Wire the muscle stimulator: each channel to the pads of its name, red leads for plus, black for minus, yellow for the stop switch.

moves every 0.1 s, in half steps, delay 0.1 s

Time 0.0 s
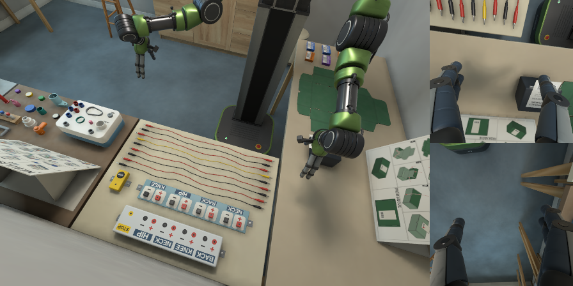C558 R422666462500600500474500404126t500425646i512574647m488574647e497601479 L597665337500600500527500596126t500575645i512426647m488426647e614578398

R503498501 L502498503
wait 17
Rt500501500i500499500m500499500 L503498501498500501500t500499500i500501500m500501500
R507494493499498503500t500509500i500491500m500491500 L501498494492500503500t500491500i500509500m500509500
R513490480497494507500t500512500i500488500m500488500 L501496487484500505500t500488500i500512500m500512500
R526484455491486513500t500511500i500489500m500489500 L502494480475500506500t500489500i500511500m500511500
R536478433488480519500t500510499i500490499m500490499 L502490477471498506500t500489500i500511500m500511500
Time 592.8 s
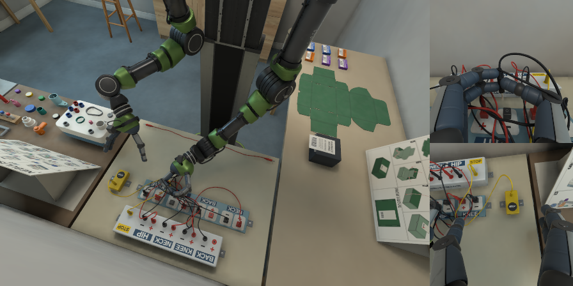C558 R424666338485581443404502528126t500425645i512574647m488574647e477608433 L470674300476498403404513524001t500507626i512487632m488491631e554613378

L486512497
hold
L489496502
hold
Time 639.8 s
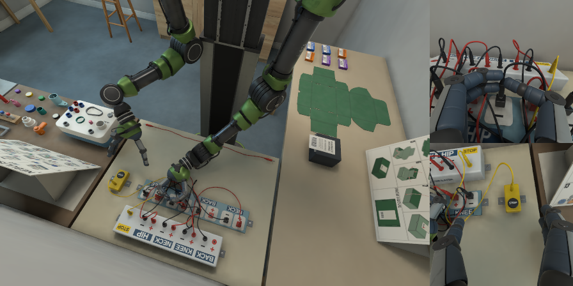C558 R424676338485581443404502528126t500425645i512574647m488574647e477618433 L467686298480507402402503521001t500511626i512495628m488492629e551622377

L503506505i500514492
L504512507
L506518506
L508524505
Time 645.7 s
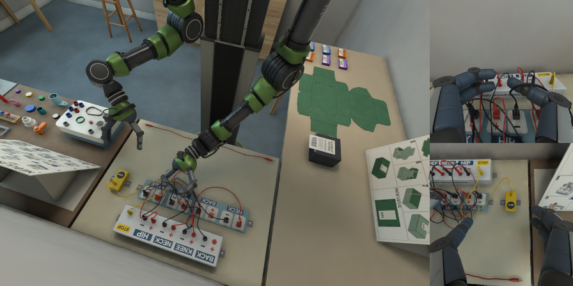C558 R425656343489582444402499517097t500443646i512556647m488557647e477596434 L475667300477507403406523524017t500518629i512483630m488484630e558600382

R502518525511472507500t500511498i500489499m500490499 L553504502494508457500
R503518527511472507500t500512493i500489495m500489496 L552504500494508457500t500500501
R503518527511472507500t500512488i500488490m500489492 L553504502494508457500
R504520528513472509500t500513486i500487485m500487486 L555504501494508457500
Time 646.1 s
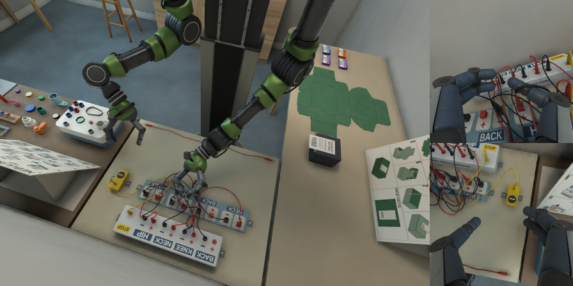C558 R425659347495585448400494500068t500458642i512542644m488544645e475597431 L483667300475509404416548527018t500518630i512483630m488484630e567600387

R503518527513472509500t500512490i500489488m500488487 L555504501497510457500
R503520527511472507500t500511494i500490493m500489491 L555504501498510456500t500498499
R503518527511472507500t500510498i500490498m500490497 L556504503500510458500t500497498
R504520528511472507500t500512499i500487499m500490499 L556502503500512458500t500496498
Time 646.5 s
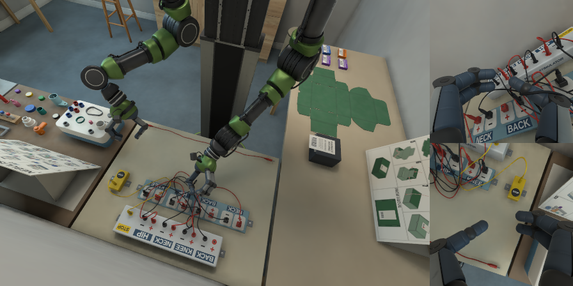C558 R425663351499589454402490483040t500472630i512528631m488529631e473598430 L492668300472514405433568529020t500520631i512483630m488484630e573599393

R504518526510472508500t500503499i500498499m500498499 L556504503502512458500
R504518526511472507500t500510495i500493497m500492497 L556504503504512457500
R504518526511470507500t500503500i500496500m500495500 L558504502505512459500
R503520527513470509500i500496501m500496501 L559506503507512458500
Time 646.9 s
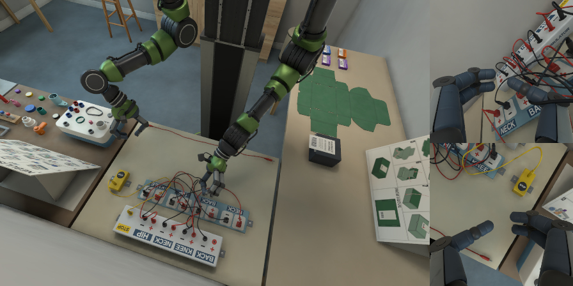C558 R426666356502591460407487466022t500482627i512520629m488521629e472598429 L501669300470522407454582534017t500518630i512483630m488484630e576598399

R503520527513472509500i500498501m500497501 L559506501508514457500
R503520527511472507500t500507497i500495498m500495498 L560506502510514459500t500498499
R505520527511472507500t500500501i500499500m500498500 L560504502511514458500t500499499
R503518527510472508500t500499501 L559504501512514459500
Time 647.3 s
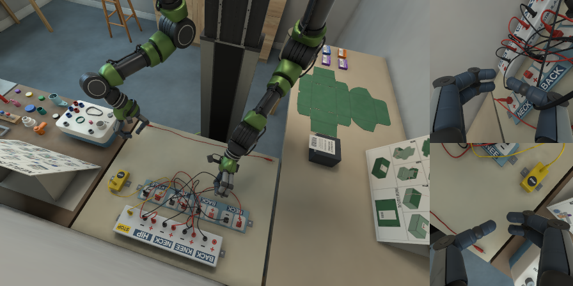C558 R426670360505594467415486450013t500485628i512515630m488516630e470598428 L511671300469533411478589541016t500516629i512483630m488484630e577597404

R503518527511472510500 L558506502515512460500
R503520527511472507500 L559508508517512463500t500501500
R504522526511472507500 L564512519520512464500
R504520526511472507500 L571518538523514465500
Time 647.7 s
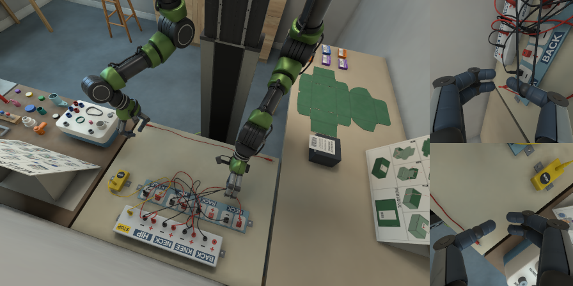C558 R427673364505596473424486437016t500483629i512516630m488516630e469598429 L519672300471545416499588548016t500516629i512483630m488484630e575597407

R507518526511472510500 L582524559527514464500
R511516529511472510500 L593528576530516465500t500500498
R509516530511472510500 L581524572530514469500t500501500
R503518527511472507500 L572526570533512470500
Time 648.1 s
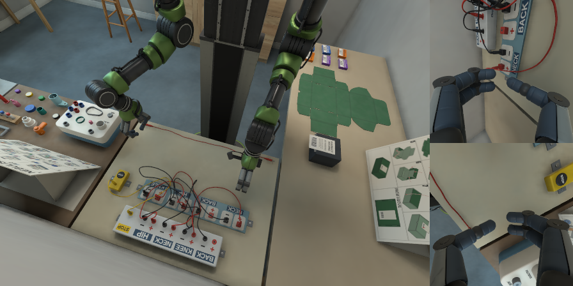C558 R428677369504598481438488423017t500483629i512516630m488516630e469598429 L534677309476564427522577561017t500517629i512483630m488484630e574595412

R499520524511472507500 L567528569534510472500
R499522524511472507500 L566528567536506475500
R500522526511472507500 L567528569537504477500
R502522529511472507500 L570528570541500479500
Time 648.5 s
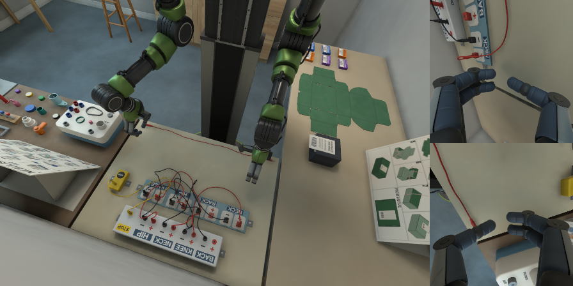C558 R428681374503599488452491413017t500483629i512516630m488516630e468598430 L546682321484581443537558573017t500518629i512483630m488484630e573594416

R506522532511474507500 L570528570542498481500
R505526535510476505500 L566528567543494485500
R504528537509480506500 L560530566542492488500
R503536546508486505500 L555530565541490491500
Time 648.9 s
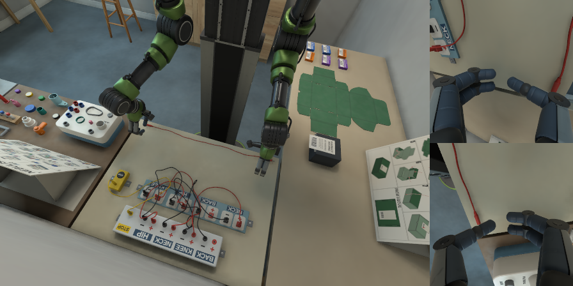C558 R428685379501600495467495406017t500483629i512516630m488516630e468598432 L558687334494593465541534585017t500518629i512483630m488484630e569594417

R503540550507492503500 L551532562541488493500
R504540552504496500500 L544532560540486496500
R504536547504498500500 L541530554537484498500
R503530538 L531524542529486498500
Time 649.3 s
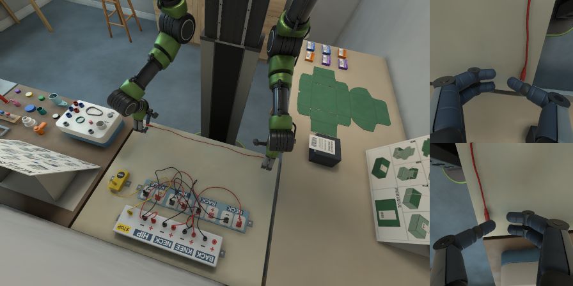C558 R428691387499600498471498404017t500483629i512516630m488516630e470598433 L566692344499599485536514592017t500518629i512483630m488484630e563596413

R502522529503500501500 L522516531521490499500
R502512518 L512508516512494500500
hold
L502500503
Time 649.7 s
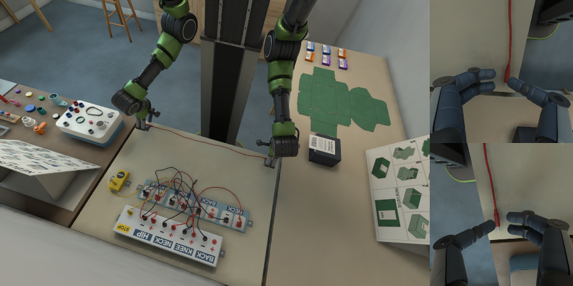C558 R429695392500600500472500404017t500483629i512516630m488516630e471597434 L570695350500600499530501595017t500518629i512483630m488484630e561597409

R501500502
hold
R501502502 L500502500
R500514504 L500514504499502498500
R501526506500498500500 L501526509499504498500
R501530506 L501530509
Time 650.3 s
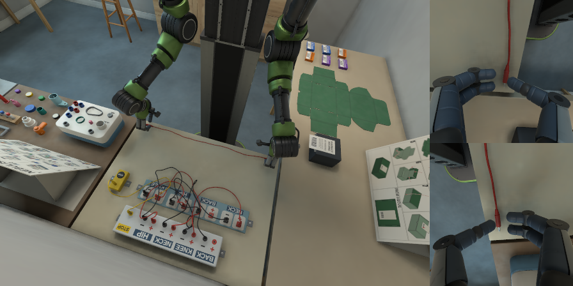C558 R429696393500600500472500404017t500483629i512516630m488516630e471597434 L570696350500600500530500596017t500518629i512483630m488484630e561597408

R499528503 L501528506500502500500
R501526502 L499526503
R500528500 L499528503
R500522500 L498524501
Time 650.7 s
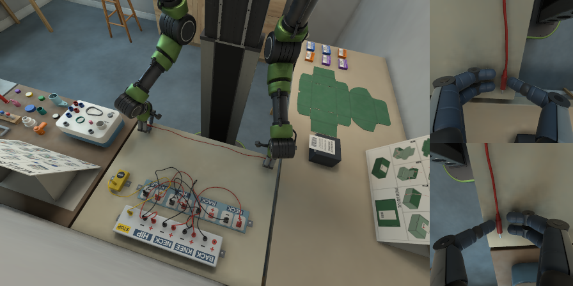C558 R429701393500600500473500404017t500483629i512516630m488516630e470598432 L570701352500600500531500595017t500518629i512483630m488484630e561598407

R499520498t500503501i500496500m500496500 L500520500t500498502i500504500m500504500
Rt500502502 L499520498
L499520498
R500518496t500502502i500496501m500496501 Lt500499503i500503501m500503501
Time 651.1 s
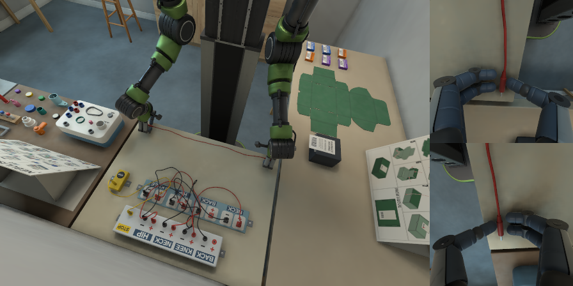C558 R429702394500600500473500404013t500484627i512515630m488515630e469598431 L571702352500600500531500595014t500516627i512485629m488485629e561598406

Lt500499503i500503502m500503502
Rt500501503i500497502m500497502 Lt500499503i500503502m500503502
Rt500501503i500497502m500497502 Lt500499503i500503502m500503502
Rt500496503i500497502m500497502 Lt500504504i500503502m500503502
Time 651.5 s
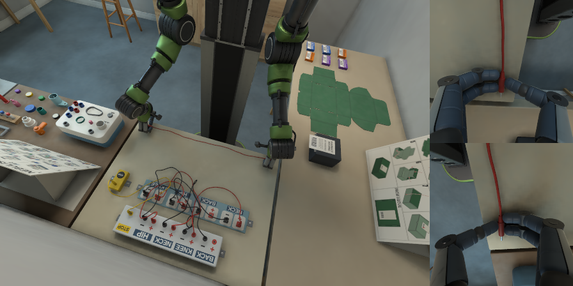C558 R429702394500600500473500404007t500487626i512511629m488511629e469598431 L571702352500600500531500595008t500513626i512489629m488489629e561598406

Rt500497502i500501501m500501501 Li500503502m500498502
Rt500499501i500501500m500500501 Lt500503503i500499501m500499501
Rt500502501i500499500m500499500 Lt500500502i500499501m500500501
Rt500503501 Lt500498501i500501500m500501500
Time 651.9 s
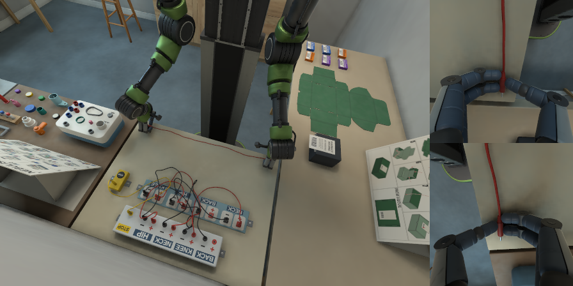C558 R429702393500600500473500404005t500486626i512509629m488509629e469598431 L570702351500600500531500595006t500514626i512491629m488491629e561598406

Lt500498501m500502500
R500512500 L498514501
R501508502 L498508501
R501504502 L498506501
